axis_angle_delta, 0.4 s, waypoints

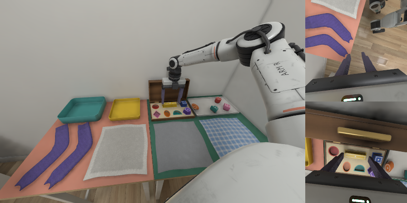R 535 -421 839, 0 0 -100, -42 -91 0, 99. L 400 300 934, 0 0 -100, -100 0 0, 44. Base. Head -31 39. Camera 143 -44 1274, 66 -40 -64, -51 -86 0

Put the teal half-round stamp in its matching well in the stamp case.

right position: -4.6 -6.0 0.8; rotation: -0.01 -0.03 1.00 4.2; gripper: 5.9
left position: 0.0 0.0 0.0
base: 0.0 0.0 0.0
